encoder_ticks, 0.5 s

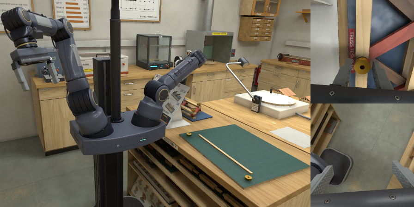R joints 25 -25 -7 95 2 89 -66, 254 -389 441, 35 20 -91, 50 -86 0, 110. L joints 99 42 -49 82 53 63 17, -235 597 80, 0 0 -100, 6 100 0, 38. Torso joints 588. Base. Camera 1159 -488 675, -80 50 -33, 51 86 4
2336,1763,1966,3124,2070,3060,1297,110,3176,2528,1488,2976,2648,2762,2244,38,588,0,0,2048

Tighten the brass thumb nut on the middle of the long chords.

2336,1763,1966,3126,2069,3059,1297,110,3123,2581,1373,2976,2740,2817,2938,38,588,0,0,2048
